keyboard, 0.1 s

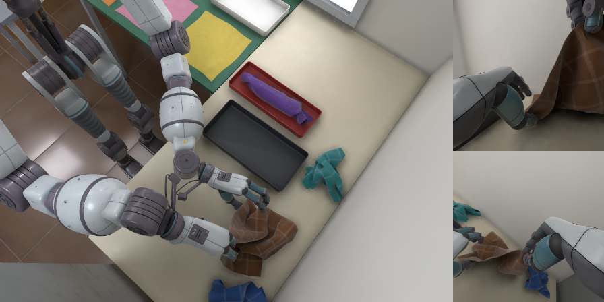R -9 859 54, 24 96 -11, 87 -27 -41, 0, tips 22 51 151, 30 70 154, 6 67 152. L 85 1001 174, 57 66 -48, -76 64 -2, 50, tips 21 -23 153, 30 -93 155, 6 -93 154. Base. Camera 1047, 0 94 34, 100 0 0

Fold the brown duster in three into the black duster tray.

L> d2 w2
